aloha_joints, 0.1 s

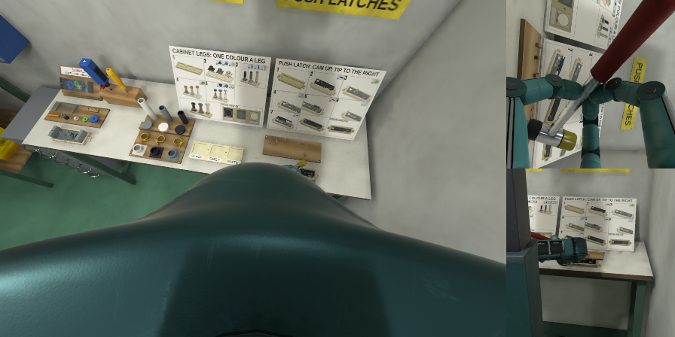R joints 71 -16 104 57 -99 -76, 366 -105 113, 96 28 9, 1 -33 94, 4, tips 0 -19 136, 6 3 137, -5 3 137. Torso joints 705. Camera 89 0 774, 37 1 -93, 3 -100 0
[1.245, -0.272, 1.816, 0.990, -1.729, -1.322, 0.03, 0.000, -0.019, 0.136, 0.006, 0.003, 0.137, -0.005, 0.003, 0.137, 0.705]

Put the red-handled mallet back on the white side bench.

[1.343, -0.278, 1.974, 1.144, -1.872, -1.385, 0.08, 0.000, 0.000, 0.121, -0.017, -0.010, 0.110, 0.020, -0.011, 0.109, 0.705]
